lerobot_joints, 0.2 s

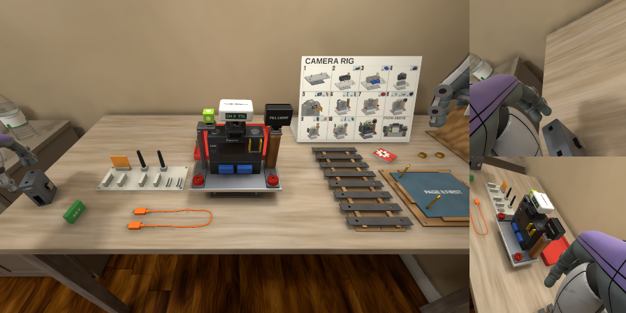R joints 154 83 -83 120 114 -85 4, 388 -272 320, 0 0 -100, 76 64 0, 22, tips 15 21 124, 15 72 125, 6 43 74, -10 40 66. L joints 97 85 -66 93 68 -58 35, 525 511 105, 0 0 -100, -93 -36 0, 78, tips 15 0 124, 24 -93 125, 6 -93 125, -10 -41 66. Torso joints 370. Base. Head 0 40. Camera 189 0 439, 77 0 -64, 0 -100 0
{"right_j1.pos": 153.9, "right_j2.pos": 83.0, "right_j3.pos": -82.6, "right_j4.pos": 119.8, "right_j5.pos": 113.7, "right_j6.pos": -85.1, "right_j7.pos": 3.8, "right_grip.pos": 23, "right_thumb_x.pos": 14.8, "right_thumb_y.pos": 21.1, "right_thumb_z.pos": 124.0, "right_index_x.pos": 15.5, "right_index_y.pos": 72.4, "right_index_z.pos": 125.4, "right_middle_x.pos": 6.0, "right_middle_y.pos": 43.2, "right_middle_z.pos": 73.8, "right_ring_x.pos": -9.8, "right_ring_y.pos": 40.0, "right_ring_z.pos": 66.0, "left_j1.pos": 96.7, "left_j2.pos": 84.6, "left_j3.pos": -66.2, "left_j4.pos": 93.4, "left_j5.pos": 67.6, "left_j6.pos": -58.2, "left_j7.pos": 35.3, "left_grip.pos": 81, "left_thumb_x.pos": 15.0, "left_thumb_y.pos": -0.2, "left_thumb_z.pos": 124.2, "left_index_x.pos": 23.7, "left_index_y.pos": -93.3, "left_index_z.pos": 125.4, "left_middle_x.pos": 6.5, "left_middle_y.pos": -93.5, "left_middle_z.pos": 125.2, "left_ring_x.pos": -9.8, "left_ring_y.pos": -40.6, "left_ring_z.pos": 65.7, "t1.pos": 370.5, "forward.pos": 0.0, "left.pos": 0.0, "turn_left.pos": 0.0, "pan.pos": 0.0, "tilt.pos": 40.0}

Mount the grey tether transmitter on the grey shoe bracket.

{"right_j1.pos": 153.9, "right_j2.pos": 83.0, "right_j3.pos": -82.6, "right_j4.pos": 119.8, "right_j5.pos": 113.7, "right_j6.pos": -85.1, "right_j7.pos": 3.8, "right_grip.pos": 23, "right_thumb_x.pos": 14.5, "right_thumb_y.pos": 20.8, "right_thumb_z.pos": 124.0, "right_index_x.pos": 15.7, "right_index_y.pos": 72.6, "right_index_z.pos": 125.4, "right_middle_x.pos": 5.9, "right_middle_y.pos": 43.5, "right_middle_z.pos": 73.8, "right_ring_x.pos": -9.8, "right_ring_y.pos": 39.8, "right_ring_z.pos": 65.6, "left_j1.pos": 96.7, "left_j2.pos": 84.5, "left_j3.pos": -66.2, "left_j4.pos": 93.2, "left_j5.pos": 67.5, "left_j6.pos": -58.2, "left_j7.pos": 35.2, "left_grip.pos": 82, "left_thumb_x.pos": 15.6, "left_thumb_y.pos": 0.0, "left_thumb_z.pos": 124.3, "left_index_x.pos": 23.6, "left_index_y.pos": -93.5, "left_index_z.pos": 125.4, "left_middle_x.pos": 6.5, "left_middle_y.pos": -93.6, "left_middle_z.pos": 125.2, "left_ring_x.pos": -9.8, "left_ring_y.pos": -40.6, "left_ring_z.pos": 65.8, "t1.pos": 370.5, "forward.pos": 0.0, "left.pos": 0.0, "turn_left.pos": 0.0, "pan.pos": 0.0, "tilt.pos": 40.0}
